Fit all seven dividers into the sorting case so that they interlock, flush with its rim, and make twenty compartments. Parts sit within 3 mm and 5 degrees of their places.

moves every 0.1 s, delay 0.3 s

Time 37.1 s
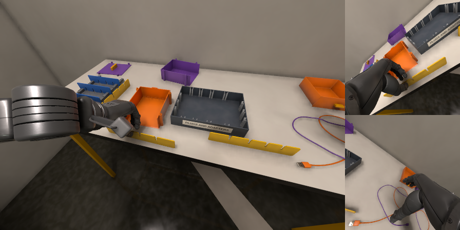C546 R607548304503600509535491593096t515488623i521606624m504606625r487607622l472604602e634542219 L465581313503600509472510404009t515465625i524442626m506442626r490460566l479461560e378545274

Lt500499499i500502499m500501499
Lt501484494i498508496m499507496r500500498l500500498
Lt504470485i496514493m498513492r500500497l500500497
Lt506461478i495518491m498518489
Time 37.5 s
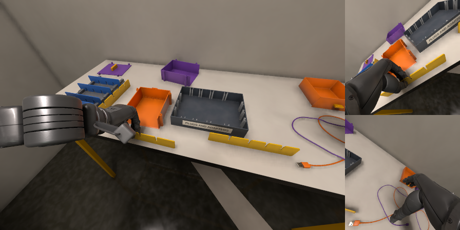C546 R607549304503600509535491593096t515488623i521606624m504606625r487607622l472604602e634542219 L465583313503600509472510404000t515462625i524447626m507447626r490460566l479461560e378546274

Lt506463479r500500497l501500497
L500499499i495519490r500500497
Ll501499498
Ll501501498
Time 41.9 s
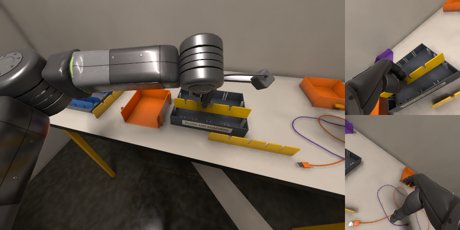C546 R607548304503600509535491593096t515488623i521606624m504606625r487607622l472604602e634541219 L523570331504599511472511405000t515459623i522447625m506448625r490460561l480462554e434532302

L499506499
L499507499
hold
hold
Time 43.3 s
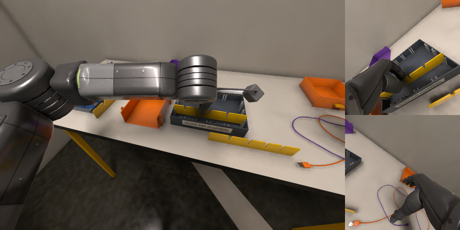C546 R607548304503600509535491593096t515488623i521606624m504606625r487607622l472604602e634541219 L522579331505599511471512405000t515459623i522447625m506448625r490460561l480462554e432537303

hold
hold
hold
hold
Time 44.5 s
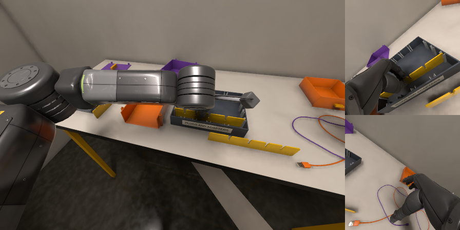C546 R607548304503600509535491593096t515488623i522605624m504606625r487582621l473593607e634541219 L522582331505599511471512405000t515459623i522447625m506448625r490460561l480462554e432538303

Rl500500481
Rr500501497
R493500499t500505501i500492501m500494500r500500498l501500498 Lt502481492i498510496m499509495l500501500
R482503499500499500500t500511501i500486501m500489500 Lt501500500i500501500m500501500l500500499
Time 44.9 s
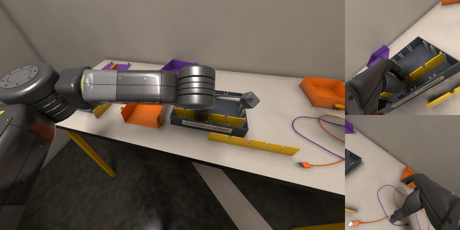C546 R607548304503600509535491593096t515488623i524605624m506606625r490540569l478539563e634541219 L522582331505599511471512405000t515459623i522447625m506448625r490460561l480462554e432538303

R466506498500498500500t500511501i500486501m500488500 Lt500501500i500499500m500499500l500499500
R453508498500497500500t500513500i500489500m500488500 Lt500501500i500499500m500498500l500499500
R446509498500497500500t500512500i500489500m500488500e494485521 L499491499t500501499i500498499m500498499
R443510498500496500500t500513500i500489500m500488500e492482525 L499477499500500501500t500502500i500497500m500497500
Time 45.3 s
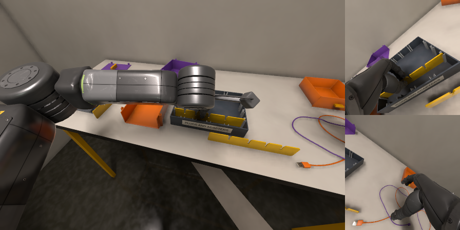C546 R600550304503600509534491594082t515497624i524592626m506597625r490540566l479539560e634541221 L522582331505599511471512405000t515461624i522446626m506447625r490460561l479462554e432538303

R443510498500496500500t500513500i500489500m500488500e490480528 L493460499500499501500t500509500i500490500m500491500r500500502l500500502
R443510497500496500500t500512500i500488500m500488500 L482450498499498501500t500510500i501490500m500490500r500500503
R446515497500497500500t500510500i500488500m500488500 L464454498499496501500t500508500m500492500r500499503
R448522498500497500500t500509500i500494500m500488500 L447469497499494501500r500500502l500500502
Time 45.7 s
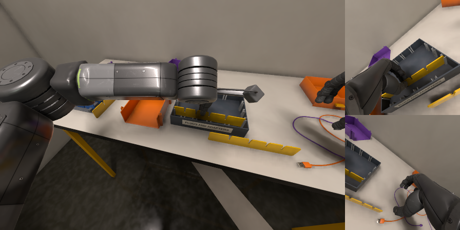C546 R582553303503600509530491595057t515510624i524581626m506584625r490540566l479539560e632536227 L522576331504599510471511405004t515463624i522444625m506444625r490460561l479461554e433536303

R461529499500497500500t500509500i500494500m500495500 L435483496500492500500i501499500r500500502
R477534499t500503500m500495500 L431489496500492500500l500500502
R492532499t500503500e500508506 L431490495500492500500r500500502
R499525498t500503499i500497499m500497499 L432490495500492501500l501500502
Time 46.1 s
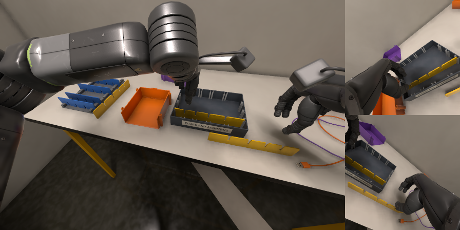C546 R560563303503600509525490596030t515524624i524569626m506568625r490540566l479539560e625529244 L504561330503599510478510403022t515472624i523435625m506435625r490460564l478461557e418528298

R500515499t501512497i499493498m500494498r500500498l500500498 L431490495500492501500
Rt500501500i500499500m500499500r500500499l500501500 L431490496499492501500l500500501
Rt500506498i499497499m500497499r500500499l500500499 L430490496499492500500
Rt499496502i500504501m500503501r500500501l500500501 L431490496500493500500
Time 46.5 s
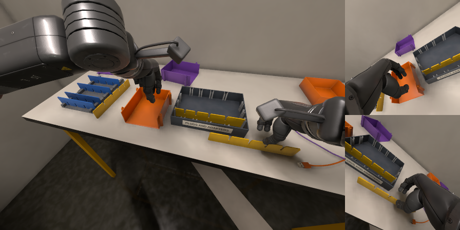C546 R558573302503600509525490596023t515527624i524565625m506566625r490540566l479539559e625531246 L480558329502599510488511401023t515472624i524435625m506435625r490460566l479461559e401529290

L432490495500493500500
L432490496500492501500e466513457
Rt500498500 L432490496500492501500e470512457
L432490496500492501500
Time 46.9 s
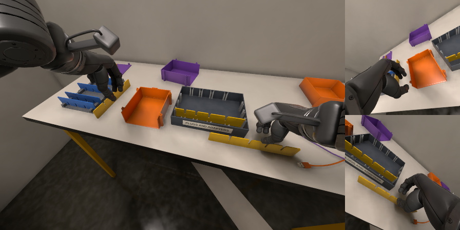C546 R558574302503600509525491596018t515531624i523563625m506564625r490540566l478539559e625532246 L453554327501599510498510401023t515472624i524435625m506435625r490460566l478461560e382534276

L436491496500492500500
L444491496500493500500
L456493497500495500500
L469495497500496501500
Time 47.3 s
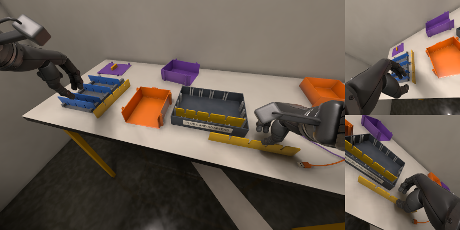C546 R558574302503600509525491596022t515528624i523565625m506566625r490540566l478539559e625532246 L426551326499600510509510401023t515472624i524435625m506435625r490460566l478461560e370539259

L482496498
L492497499
hold
L501499499
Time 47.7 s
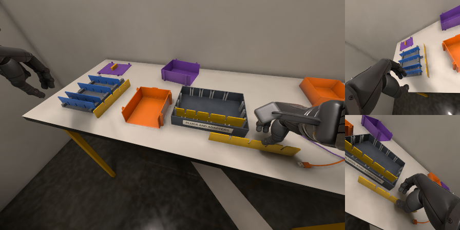C546 R558574303503600509525490596023t515528624i523565625m506566625r490540566l478539559e625532246 L409549325499600510515510402023t515472624i524435625m506435625r490460566l478461560e365544249

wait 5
R502500499 L502498499
hold
hold
hold
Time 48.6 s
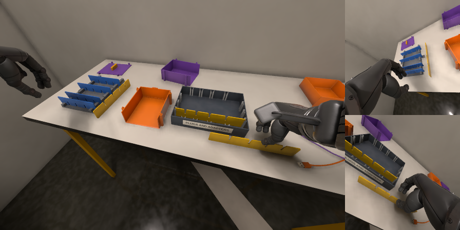C546 R558574303503600509525491596023t515528624i523565625m506566625r490540566l478539559e625532246 L408548325499600510516510402023t515472624i524435625m506435625r490460566l478461560e365544248

R500506499t500503500i500497500m500498500
R500513499t500505500i500495500m500495500
R500518499i500495500
R501518499t500504500i500495500m500495500
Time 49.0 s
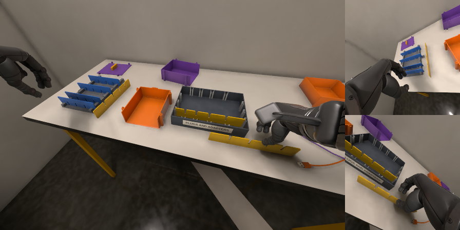C546 R558574303503600509525490596023t515528624i523565625m506566625r490540566l478539559e626532246 L408548325499600510516510402023t515472624i524435625m506435625r490460566l478461560e365544248

R501514499t500504500i500495500m500495500
R501508499i500495500m500495500
R500503499t500504500i500494500m500495500
Rt500504500i500494500m500495500
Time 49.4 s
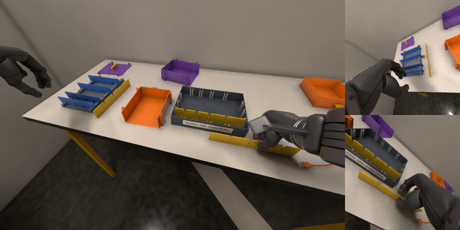C546 R558581302503600509525491596012t515533624i523559626m506560625r490540566l478539559e626535247 L408548325499600510516510402023t515472624i524435625m506435625r490460566l478461560e365544248

Rt500504500i500495500m500495500
Rt500504500m500496500
Rt501513495i498492497m500495497r500500499l501500499
Rt504528487i496486493m499489493r500500497l501500497
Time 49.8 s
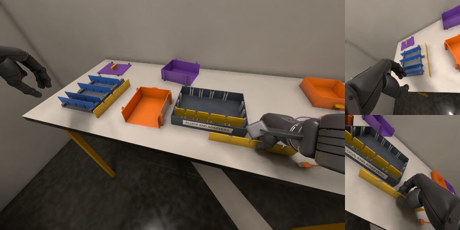C546 R558583303503600509525490596001t515537625i524553626m506553626r490540566l478539559e626536247 L408548325499600510516510402023t515472624i524435625m506435625r490460566l478461560e365544248

Rt506538478i495480489m499483488
Rt506536479r500500497
Ri496479489m499482489r500500497l501500498
Rt506535480l501499498
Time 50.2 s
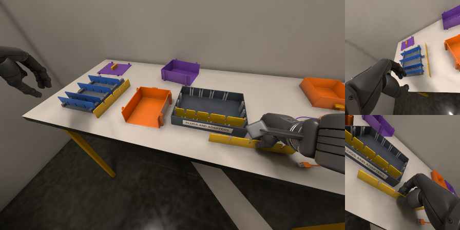C546 R558583303503600509525491596000t515540624i522552626m505552625r490540564l479539557e626536247 L408548325499600510516510402023t515472624i524435625m506435625r490460566l478461560e365544248

hold
hold
hold
hold
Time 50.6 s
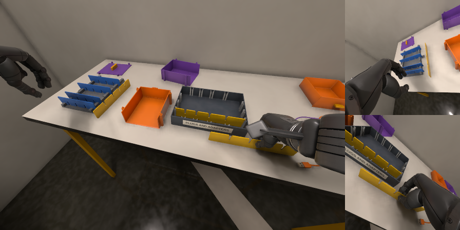C546 R558583303503600509525491596000t515541623i523552626m506552625r490540561l479539555e626536247 L408548325499600510516510402023t515472624i524435625m506435625r490460566l478461560e365544248

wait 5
R501490499
R501479499
R500466499
R500460499
R500460499e497482496
R501466499e497484496
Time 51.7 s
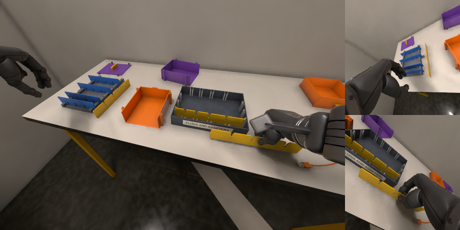C546 R558576302503600509525491596000t515541623i523552626m507552625r490540561l479538555e626534247 L408548325499600510516510402023t515472624i524435625m506435625r490460566l478461560e365544248

R501475499
R500483499
R500491499 L501499499
hold
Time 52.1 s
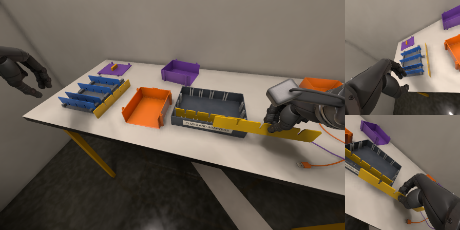C546 R558564303503600509525490596000t515541623i523552626m507552625r490540561l479538555e625529246 L408549325499600510516510402023t515472624i524435625m506435625r490460566l478461560e365544248

R501498499
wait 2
B501502500
B503509501
B507518503
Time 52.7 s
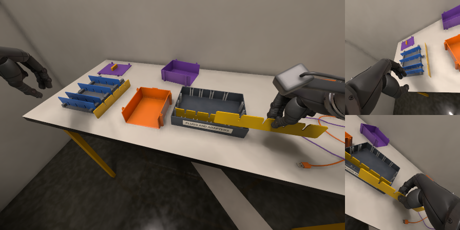C546 R558561303503600509525491596000t515541623i523552626m507552625r490540561l479538555e624527245 L408549325499600510516510402023t515472624i524435625m506435625r490460566l478461560e365544248

R497499500500500500500 B511528505
B515538506
B518546507
B521551508
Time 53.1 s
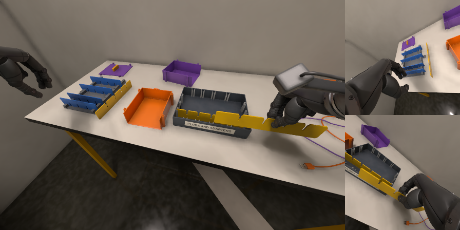C546 R558561303502600509525490596000t515541623i523552626m507552625r490540561l479538555e623527246 L408548325498599510516510402023t515472624i524435625m506435625r490460566l478461560e364544249

B523557509
B524561509
B524563509
B525564510
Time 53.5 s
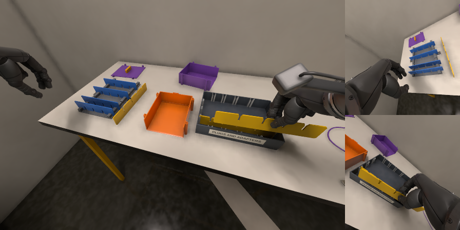C546 R558561303502600509525491596000t515541623i523552626m507552625r490540561l479538555e621527248 L408549325498600510516510402023t515472624i524435625m506435625r490460566l478461560e362544250

B525564510
B524562510
B522558509
B520552508
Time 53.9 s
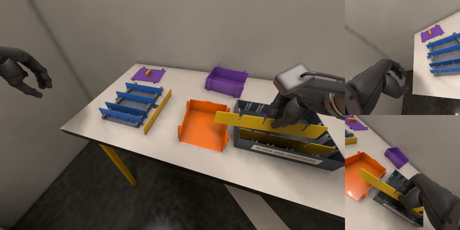C546 R558561303503600509525491596000t515541623i523552626m507552625r490540561l479538555e624527245 L408549325499600510516510402023t515472624i524435625m506435625r490460566l478461560e365544248

B518546507
B515538506
B512529505
B508519503
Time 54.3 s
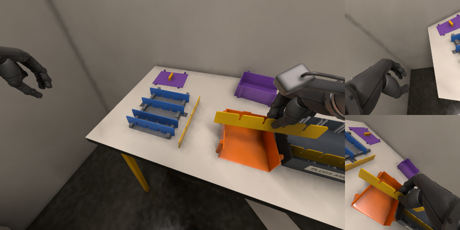C546 R559561302503600509525491596000t515541623i523552626m507552625r490540561l479538555e623527246 L409549324499600510516510402023t515472624i524435625m506435625r490460566l478461560e364544249

B504510502
hold
hold
hold
